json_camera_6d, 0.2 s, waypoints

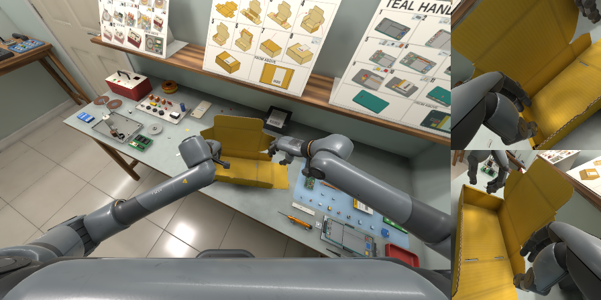R 204 31 660, -9 49 87, -65 -69 32, 31, tips 16 23 124, 26 71 125, 6 70 124, -15 71 121. L -43 45 662, -2 61 79, -24 76 -60, 28, tips 17 -26 123, 26 -70 124, 6 -71 125, -15 -72 121. Base. Head 0 54. Camera 1470, 0 -58 -81
{"right": {"position": [0.204, 0.031, 0.660], "rotation": [-0.758, 0.531, -0.379, -0.645, -0.694, 0.319], "gripper": 0.031, "thumb": [0.016, 0.023, 0.124], "index": [0.026, 0.071, 0.125], "middle": [0.006, 0.070, 0.124], "ring": [-0.015, 0.071, 0.121]}, "left": {"position": [-0.043, 0.045, 0.662], "rotation": [0.970, 0.201, -0.136, -0.243, 0.764, -0.597], "gripper": 0.028, "thumb": [0.017, -0.026, 0.123], "index": [0.026, -0.070, 0.124], "middle": [0.006, -0.071, 0.125], "ring": [-0.015, -0.072, 0.121]}, "base": [0.000, 0.000, 0.000], "head": [0.000, 0.949]}

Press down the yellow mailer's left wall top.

{"right": {"position": [0.204, 0.031, 0.660], "rotation": [-0.758, 0.530, -0.379, -0.645, -0.694, 0.319], "gripper": 0.031, "thumb": [0.016, 0.023, 0.124], "index": [0.026, 0.071, 0.125], "middle": [0.006, 0.070, 0.124], "ring": [-0.015, 0.070, 0.121]}, "left": {"position": [-0.043, 0.045, 0.662], "rotation": [0.970, 0.201, -0.136, -0.242, 0.764, -0.598], "gripper": 0.033, "thumb": [0.017, -0.022, 0.124], "index": [0.026, -0.072, 0.125], "middle": [0.006, -0.072, 0.125], "ring": [-0.015, -0.072, 0.121]}, "base": [-0.011, 0.000, -0.018], "head": [0.000, 0.949]}
